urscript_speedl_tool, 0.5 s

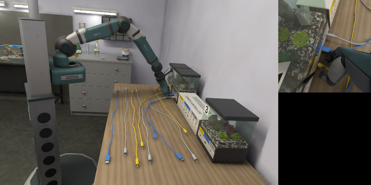R 258 464 1274, 49 56 67, 2 76 -65, 0, tips 18 36 107, 18 56 109, 7 45 62. Base. Camera 491, 3 35 94, 100 -8 0

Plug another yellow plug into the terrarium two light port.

speedl(in_tool([0.007, -0.002, -0.005, 0.03, 0.07, 0.02]), a=5)
rq_move(255)
set_thumb([0.000, 0.000, 0.000])
set_index([0.000, 0.000, 0.000])
set_middle([0.000, 0.000, 0.000])
set_base([0.000, 0.000, 0.000])
